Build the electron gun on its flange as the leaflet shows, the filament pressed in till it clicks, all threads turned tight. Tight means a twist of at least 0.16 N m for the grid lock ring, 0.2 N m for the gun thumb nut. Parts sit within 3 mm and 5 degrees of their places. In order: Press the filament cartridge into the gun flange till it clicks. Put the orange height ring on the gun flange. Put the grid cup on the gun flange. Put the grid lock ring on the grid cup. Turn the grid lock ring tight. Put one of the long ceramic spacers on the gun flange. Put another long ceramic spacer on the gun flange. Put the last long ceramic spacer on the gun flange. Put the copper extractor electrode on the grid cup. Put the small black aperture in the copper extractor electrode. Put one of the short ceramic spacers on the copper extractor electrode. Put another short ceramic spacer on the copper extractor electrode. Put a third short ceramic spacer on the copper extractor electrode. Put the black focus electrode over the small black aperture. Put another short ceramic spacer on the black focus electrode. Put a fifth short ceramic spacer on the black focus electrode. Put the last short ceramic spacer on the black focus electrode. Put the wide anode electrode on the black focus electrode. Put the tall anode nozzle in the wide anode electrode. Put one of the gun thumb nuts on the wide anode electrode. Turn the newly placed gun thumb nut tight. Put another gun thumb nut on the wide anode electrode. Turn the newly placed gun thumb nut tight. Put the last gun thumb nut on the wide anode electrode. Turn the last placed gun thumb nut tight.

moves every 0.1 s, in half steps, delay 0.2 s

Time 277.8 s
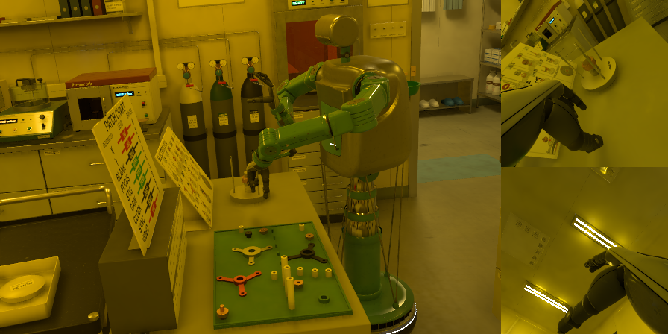C518 R497584791410463477535407509096t515488623i521606624m504606625e538605870 L496648648500600500556500417037t515489624i515418626m507456574e575583621

hold
hold
hold
L500498503
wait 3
B500503500
B502511500
B504523499
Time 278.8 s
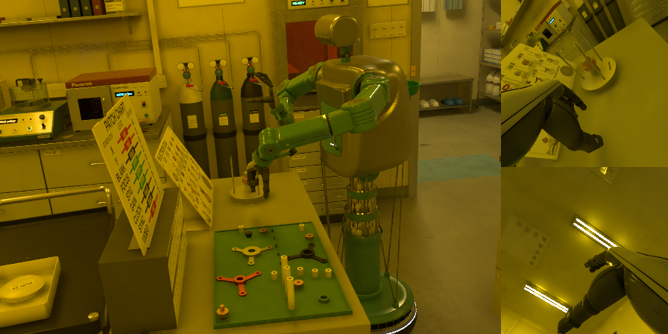C518 R497584791410463477535407509096t515488623i521606624m504606625e539605869 L496648648500600500556500417037t515489624i515418626m507456574e575583621

B506536499
B508546499
B509553499
B509558498
B510561498
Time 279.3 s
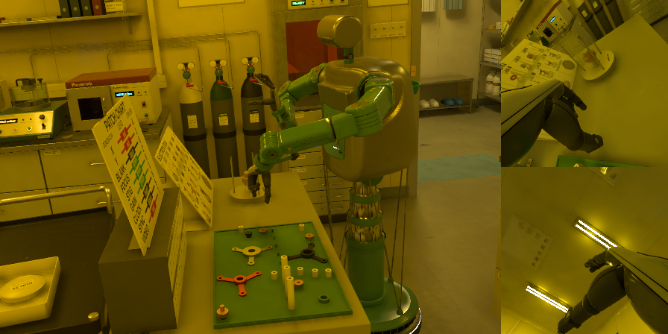C518 R498584773410463477536407509096t515488623i521606624m504606625e541605848 L497648630500600500556500417037t515489624i515418626m507456574e577583600

B510561498
B510558498
B509553499
B508545499
B506536499
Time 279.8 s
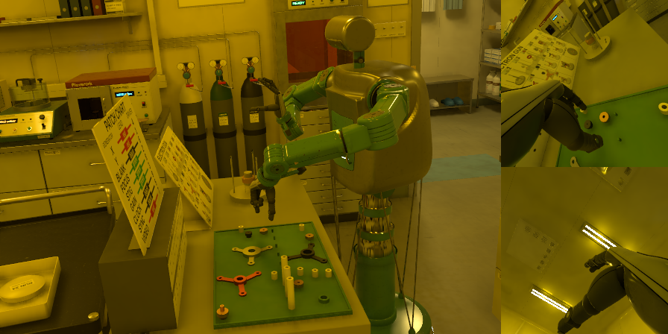C518 R501584737410463478536407509096t515488623i521606624m504606625e544605816 L499648594500600501555500417037t515489624i515418626m507456574e578583567

B504525499
B502513499
hold
hold
L499500502
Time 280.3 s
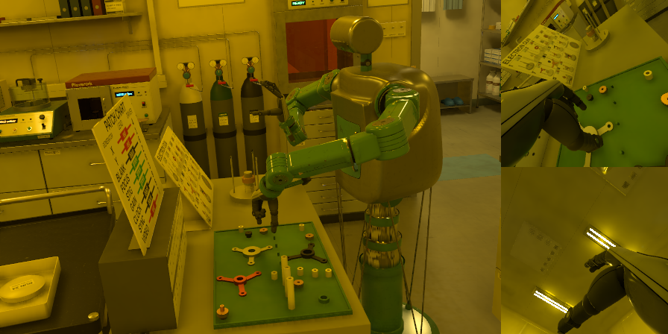C518 R502584725409463478536407508096t515488623i521606624m504606625e545605804 L500648582500600501555501416037t515489624i515418626m507456574e579583555

hold
hold
hold
hold
L504498482501494498500t500495500i500505500
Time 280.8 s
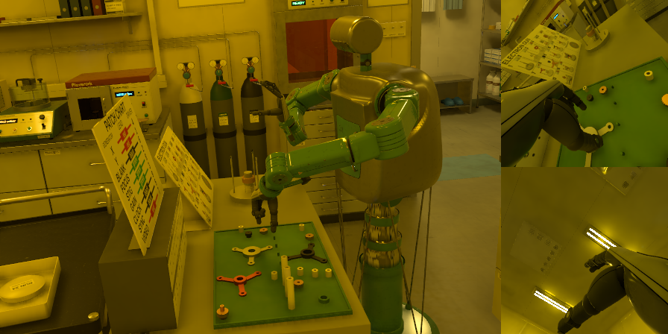C518 R502584726409463478536407509096t515488623i521606624m504606625e545605804 L500648583500600500555500416037t515489624i515418626m507456574e579583555

L507496462501486498500t500489500i500511500
L514492434504476498500t500489500i500512500
L516488411505470497500t500489500i500506500
L518488400507466495500t500497500i500505500
L519488398505464494500t500497500
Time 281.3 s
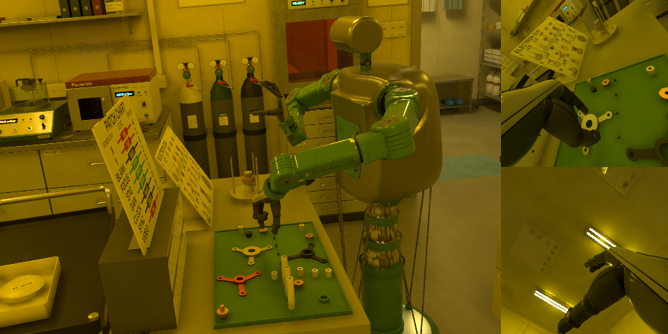C518 R502584726409463478536407509096t515488623i521606624m504606625e545605804 L502646570502600503567501426020t515478624i515429626m507456574e584583553

L520488396504462495500t500498499i500506499e526492493
L520488396504462495500t501487497i502514496m500500498e517490495
L520488404504466495500t500498499i500503499m499500500
L516490416504470495500t500501501i499496501m500500501
L511494437502478497500
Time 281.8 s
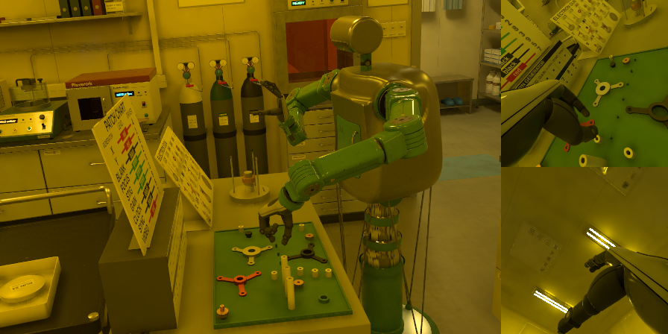C518 R502584726410463478536407508096t515488623i521606624m504606625e545605804 L508643543504599509588501453005t516469623i516441623m506456573e589582551

L507496462501486498500
L504498482t500501500
hold
hold
hold
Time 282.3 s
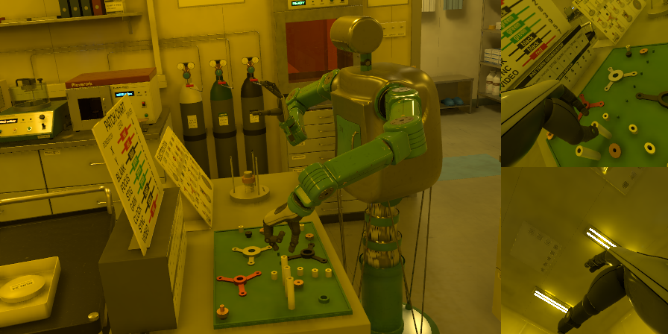C518 R502584726409463478536407509096t515488623i521606624m504606625e545605804 L510642534504599511593500463014t515474624i515433625m507456575e589582551

L499516502
L499534502
L498538499
L500528500
L500516500
hold
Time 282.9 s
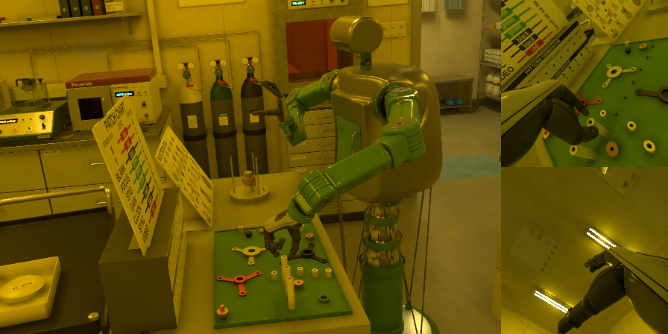C518 R502584726409463478536407509096t515488623i521606624m504606625e545605804 L509648534504599511593500463014t515474624i515433625m507456575e588585552

hold
hold
Lt500495500i500505500
hold
Li501506500
Lt500496500i501506500
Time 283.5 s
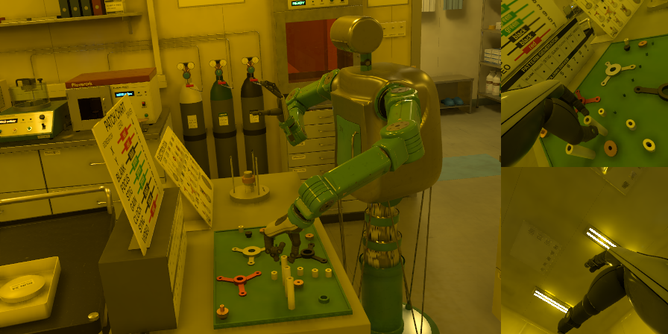C518 R502584726409463478536407509096t515488623i521606624m504606625e545605804 L509649534504599511593500463009t515470624i515437626m507456575e587585552

Li501505500
Lt500496500i500506500
Lt500498499i500504498m500500499
Lt500493498i501508497m500500497
Lt501488496i502511495
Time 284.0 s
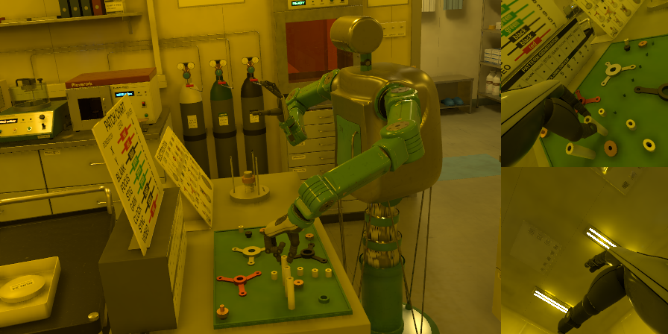C518 R502584726409463478536407509096t515488623i521606624m504606625e545605804 L509649534504599511593500463004t515468625i516442626m507456574e587585552

L500498500m500500497
L499482502t502488496m500500497
L499462507i502511497m500500497
L497448536500498500500m500500497
L494442569e539464490
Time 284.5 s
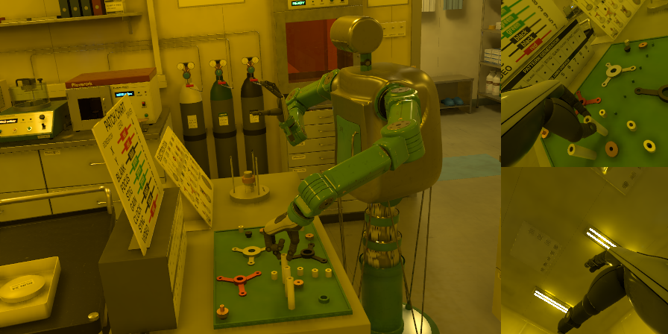C518 R502584726409463478536407509096t515488623i521606624m504606625e545605804 L509645534504599511593500463003t515467624i516442625m507456570e589584552

L491450592500496500500m500500497
L490462604
L490470607501496498500t501489497m500500497
L490470607
L490468609502496501500m500500497
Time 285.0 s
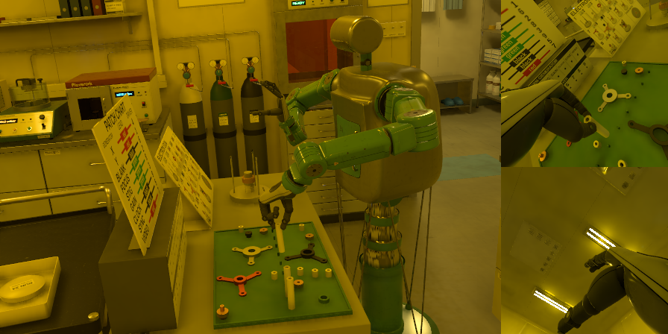C518 R502584726409463478536407509096t515488623i521606624m504606625e545605804 L507633561505599511594499466003t515467624i516442626m507456565e597578550

L490468609502496501500
L490468609e479480504
L489470608501496498500e469476506
L489470608e459476511
L490470609502496501500e456476514
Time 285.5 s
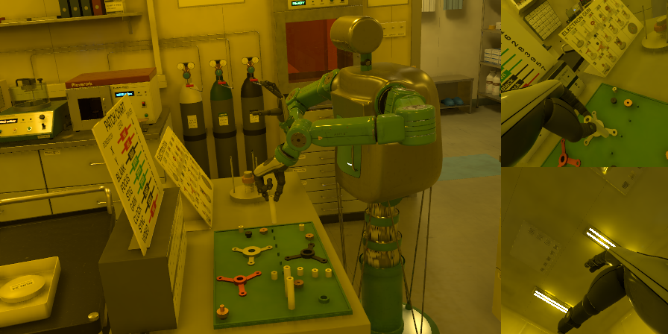C518 R502584726409463478536407509096t515488623i521606624m504606625e545605804 L504625587504599511595500469003t515467624i516442626m507456563e593573551

L491468608502496501500
L491468608503496500500
L489468608501496498500
L489468608500496500500e432464538
L489470608502496501500e433462544
